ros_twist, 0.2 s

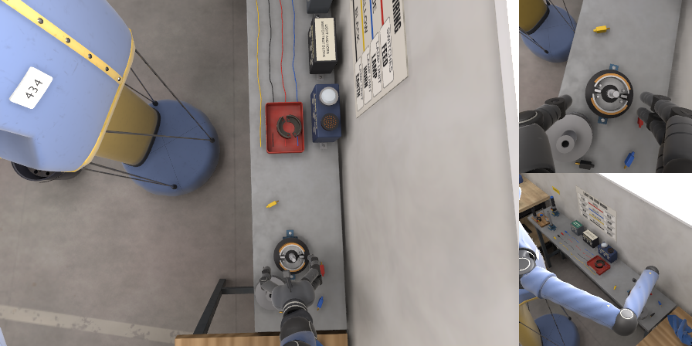R 732 -270 93, -8 32 -94, 87 49 9, 114, tips 0 -69 177, 15 68 178, -15 67 178. Base. Camera 577 -102 1009, -3 8 -100, 94 33 0

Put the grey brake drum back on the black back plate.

twist: {linear: {x: -0.022, y: -0.131, z: 0.022}, angular: {x: 0.64, y: 0.28, z: -0.04}}
gripper: {position: 0.115}
thumb: {thumb_x: 0.000, thumb_y: 0.000, thumb_z: 0.000}
index: {index_x: 0.000, index_y: 0.000, index_z: 0.000}
middle: {middle_x: 0.000, middle_y: 0.000, middle_z: 0.000}
cmd_vel: {linear: {x: 0.000, y: 0.000}, angular: {z: 0.01}}
